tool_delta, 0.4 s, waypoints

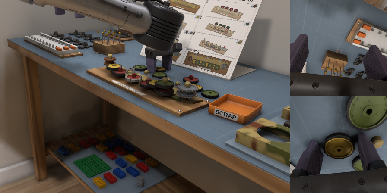R 62 310 1071, 0 100 0, -76 0 -65, 61. L -261 143 1143, 0 100 0, -79 0 61, 94. Base. Camera 323, 2 37 93, 100 -4 0

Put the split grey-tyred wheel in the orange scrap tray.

R531569429 L500500500
